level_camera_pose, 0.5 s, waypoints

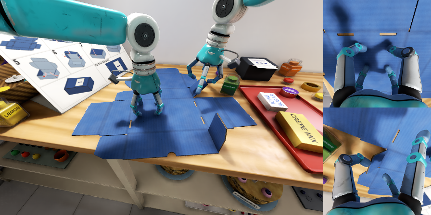R 147 217 402, -12 99 5, -93 -13 35, 40, tips 0 -27 109, 93 0 111, 0 27 111, -94 0 111. L -45 259 299, 0 100 -1, -75 1 66, 62, tips 0 38 123, 38 0 123, 0 -37 123, -38 0 123. Base. Head 0 41. Camera 274, 0 66 75, 100 0 0
R537554350488599505407487535040t500500500i500500500m500500500r500500500 L489565325500600499425501566062t500500500i500500500m500500500r500500500 B500500500 E500500

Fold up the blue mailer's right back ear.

R525554350489599504407488534037t500503502i502500498r498500498 L489569324501600499425501566062i495500501m500499500r496500502
